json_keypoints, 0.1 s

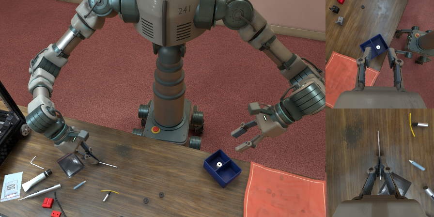R 505 -185 20, 7 57 -82, 99 -13 -1, 2. L 443 272 150, 15 -60 -78, -97 -23 -1, 40. Base. Camera 890 120 793, -64 -11 -76, -16 99 -1
{"right": {"points": [497.2, -254.0, 118.0, 494.0, -183.7, 20.2, 516.1, -186.5, 20.0]}, "left": {"points": [425.4, 344.8, 244.3, 414.1, 265.3, 150.2, 472.5, 279.1, 150.7]}, "base": [0.0, 0.0, 0.000]}

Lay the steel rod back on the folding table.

{"right": {"points": [497.0, -253.7, 116.0, 495.0, -183.6, 18.1, 514.8, -186.1, 18.0]}, "left": {"points": [425.3, 345.1, 244.2, 414.0, 265.5, 150.2, 472.5, 279.4, 150.6]}}
